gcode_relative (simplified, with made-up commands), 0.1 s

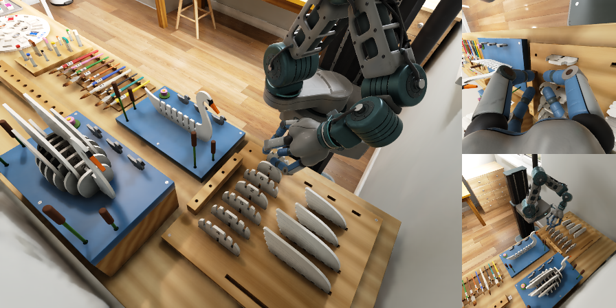R 378 -11 967, -1 -59 -81, 71 57 -42, 30, tips 0 -25 157, 24 0 157, 0 24 157, -24 0 157. Base. Camera 803 109 1491, -52 -31 -80, -59 81 7

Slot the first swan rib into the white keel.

G91 G1 X3.4 Y9.8 Z-2.4 A-0.4 B-0.2 C-0.1 S30.4
